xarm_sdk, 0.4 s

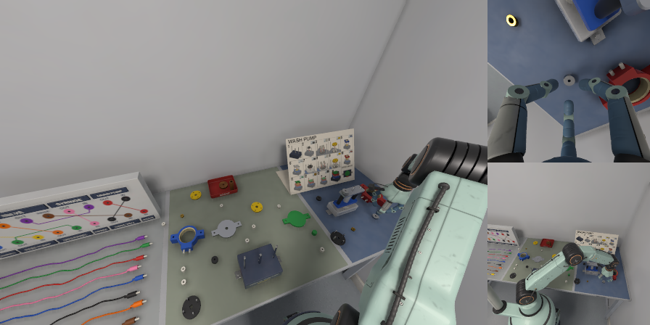R 262 -540 71, 0 1 -100, 41 -91 -1, 38, tips 0 -27 146, 23 13 146, -23 13 147. Base. Camera 52 183 700, 73 -24 -64, -32 -95 0
arm.set_servo_cartesian([262.5, -540.2, 70.7, -179.3, -0.1, 24.0])
arm.set_gripper_position(225)
arm.move_thumb(0.0, -27.2, 146.3)
arm.move_index(23.2, 13.4, 146.4)
arm.move_middle(-23.1, 13.3, 146.7)
base.move(0.0, 0.0, 0.0)

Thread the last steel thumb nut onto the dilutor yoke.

arm.set_servo_cartesian([259.6, -544.2, 38.1, -179.7, -0.2, 42.3])
arm.set_gripper_position(226)
arm.move_thumb(0.0, -27.3, 146.3)
arm.move_index(23.2, 13.5, 146.3)
arm.move_middle(-23.2, 13.2, 146.7)
base.move(0.1, -0.1, 0.0)
